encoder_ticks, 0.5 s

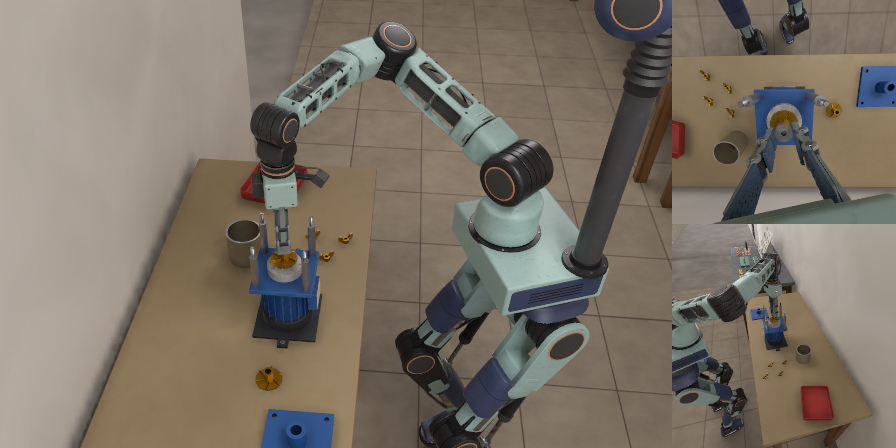R joints 63 67 94 105 -67 89 -132, 491 -72 240, 0 -2 -100, 10 99 -1, 27. Torso joints 357. Base. Camera 649 969 1212, -19 -72 -66, -97 25 0
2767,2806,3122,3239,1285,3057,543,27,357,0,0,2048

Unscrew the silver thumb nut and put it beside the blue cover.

2759,2829,3136,3235,1272,3081,330,43,357,0,0,2048
